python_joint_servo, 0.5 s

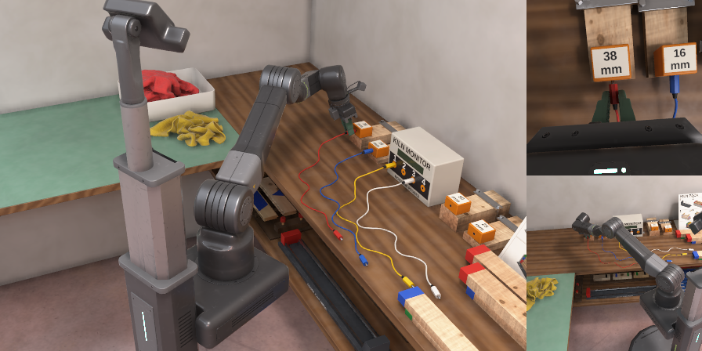R joints -21 75 27 -16 65 51, 849 184 885, 31 -14 -94, -41 -91 0, 14. Torso joints 465. Base. Camera -846 -958 1944, 63 57 -52, 67 -74 0
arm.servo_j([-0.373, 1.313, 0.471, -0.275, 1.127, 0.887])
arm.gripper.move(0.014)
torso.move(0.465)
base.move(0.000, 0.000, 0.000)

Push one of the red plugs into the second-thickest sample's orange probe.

arm.servo_j([-0.365, 1.340, 0.415, -0.273, 1.146, 0.869])
arm.gripper.move(0.000)
base.move(0.000, 0.000, 0.001)
